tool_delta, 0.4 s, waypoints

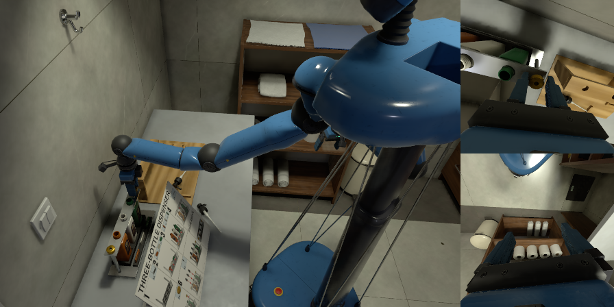R 473 1020 1179, -14 97 20, -97 -9 -22, 94. L -355 996 880, 0 100 0, -3 0 100, 36. Base. Camera 1979, 2 67 74, 100 -2 0

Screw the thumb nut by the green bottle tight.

R500500500 L500499499500500453500 B500500500
